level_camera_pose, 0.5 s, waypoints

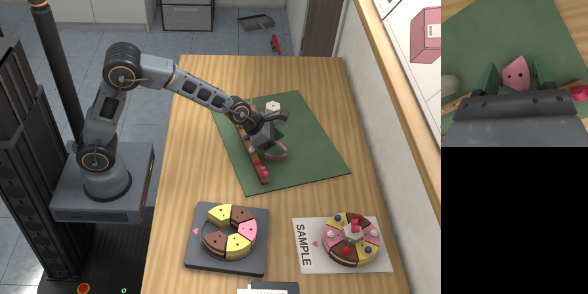R 178 946 931, 70 71 -3, -4 1 -100, 59. Base. Camera 1002, 0 72 70, 100 0 0
R544736483570571497496501400059 B500500500

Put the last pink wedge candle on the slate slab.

R544735483570571497496500400042
